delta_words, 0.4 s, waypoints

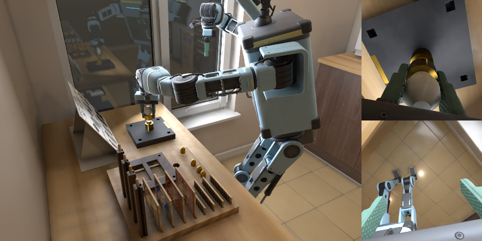R 139 411 1501, 0 100 0, 11 0 99, 110. L -168 649 1202, 0 100 -1, -100 0 10, 40. Base. Camera 757, -1 49 87, 100 1 0

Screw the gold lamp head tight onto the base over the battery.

R right 0 L down 10 away 1 close 10
